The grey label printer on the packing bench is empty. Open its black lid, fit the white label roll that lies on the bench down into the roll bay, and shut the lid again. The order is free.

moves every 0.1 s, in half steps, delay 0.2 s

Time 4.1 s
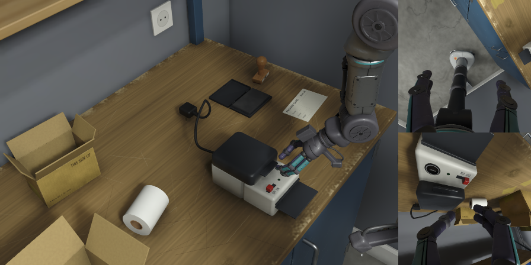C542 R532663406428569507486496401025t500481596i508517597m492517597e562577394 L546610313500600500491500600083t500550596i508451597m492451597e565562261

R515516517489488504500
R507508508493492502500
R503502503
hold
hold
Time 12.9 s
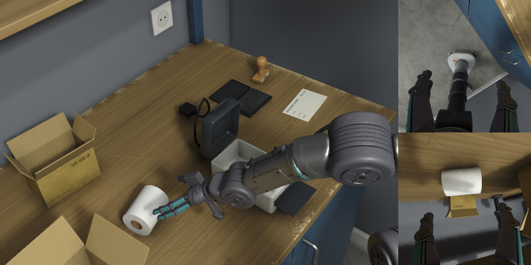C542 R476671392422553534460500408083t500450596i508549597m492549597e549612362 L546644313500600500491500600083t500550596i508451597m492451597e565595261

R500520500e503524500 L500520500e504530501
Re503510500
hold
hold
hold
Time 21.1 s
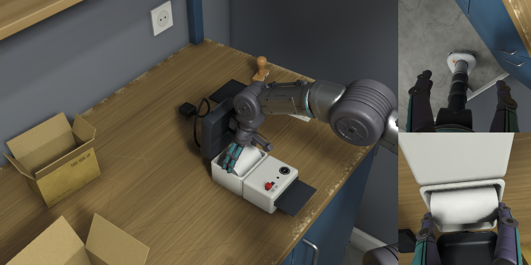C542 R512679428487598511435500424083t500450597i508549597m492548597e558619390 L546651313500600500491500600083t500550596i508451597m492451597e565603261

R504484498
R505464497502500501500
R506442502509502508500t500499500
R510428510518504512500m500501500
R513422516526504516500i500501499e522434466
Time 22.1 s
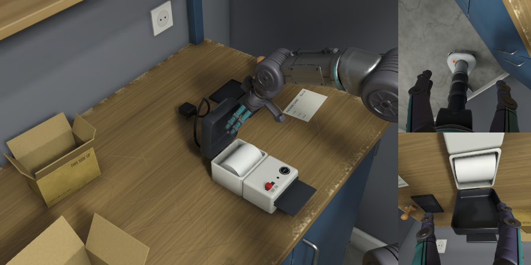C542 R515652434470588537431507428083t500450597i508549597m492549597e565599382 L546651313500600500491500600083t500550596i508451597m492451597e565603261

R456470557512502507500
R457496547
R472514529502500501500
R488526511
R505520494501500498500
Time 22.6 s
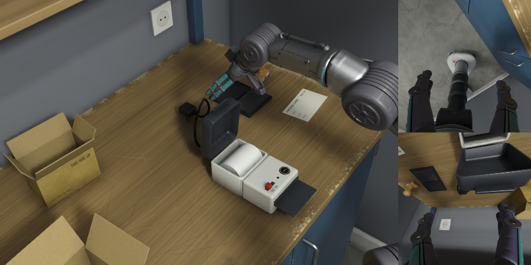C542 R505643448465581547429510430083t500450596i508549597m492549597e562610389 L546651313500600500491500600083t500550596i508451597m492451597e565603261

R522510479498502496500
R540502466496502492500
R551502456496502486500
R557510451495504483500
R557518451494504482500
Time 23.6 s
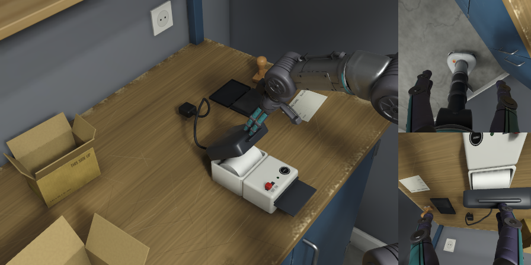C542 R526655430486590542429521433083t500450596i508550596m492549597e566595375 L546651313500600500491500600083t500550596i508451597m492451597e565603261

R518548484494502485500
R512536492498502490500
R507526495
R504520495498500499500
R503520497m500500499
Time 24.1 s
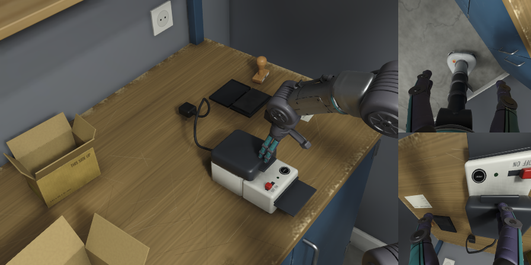C542 R532668425500592539431528433083t500450596i508550596m492549597e562599372 L546651313500600500491500600083t500550596i508451597m492451597e565603261

R504520498
Rm500501499
hold
hold
R503496497
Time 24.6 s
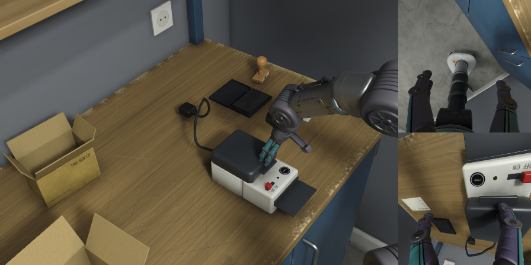C542 R532669425498593538430526433083t500450596i508550596m492549596e562599373 L546651313500600500491500600083t500550596i508451597m492451597e565603261

R507480495e501494480
R513452490m500500501
R519432482
R524428480
R522432482
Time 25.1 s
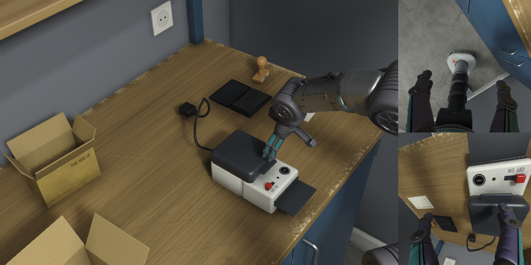C542 R534662423500592538431527433083t500450596i508550596m492550596e564596370 L546651313500600500491500600083t500550596i508451597m492451597e565603261

R517448485
R510466490
R507484495
hold
R500498500
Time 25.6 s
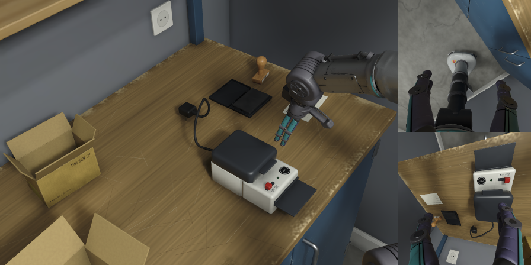C542 R539648419500592538431528433083t500450596i508550596m492550597e572588364 L546651313500600500491500600083t500550596i508451597m492451597e565603261

hold
R500500500
hold
hold
hold
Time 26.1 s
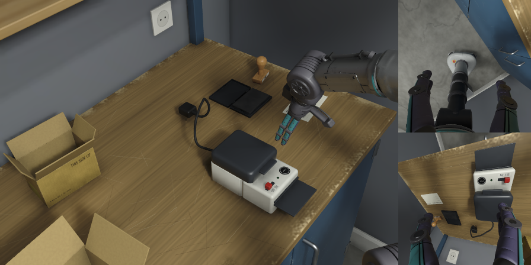C542 R539648419500592538431528433083t500450596i508550596m492550597e572588363 L546651313500600500491500600083t500550596i508451597m492451597e565603261

hold
hold
hold
hold
hold
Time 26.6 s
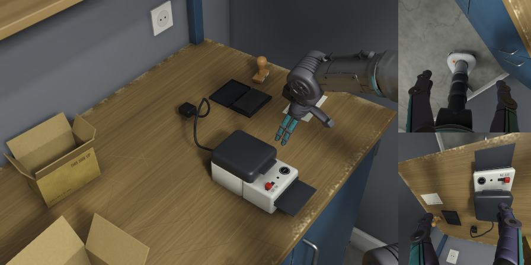C542 R539648419500592538431528433083t500450596i508550596m492550597e572588363 L546651313500600500491500600083t500550596i508451597m492451597e565603261

done
